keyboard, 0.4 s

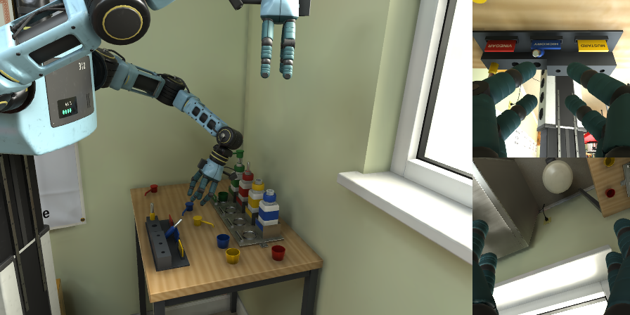R 74 40 670, 0 100 0, 7 0 100, 112, tips 19 -66 131, 19 66 131, -19 66 131, -19 -66 131. L -112 481 1056, -46 87 -15, 32 0 -95, 27, tips 18 22 131, 19 -22 131, -19 -22 131, -19 22 131. Base. Camera 642, 1 31 95, 100 -4 0

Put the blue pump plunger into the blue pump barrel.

L> a45 f18 s6 k1 e11 j5
